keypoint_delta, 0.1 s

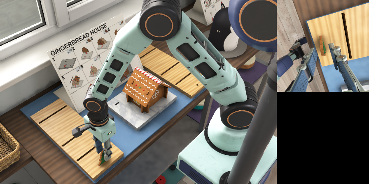R -125 961 644, 0 100 -1, -71 1 70, 34. Base. Camera 1052, 0 71 70, 100 0 0

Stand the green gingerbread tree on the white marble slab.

R500500500476501524524500476 B500500500
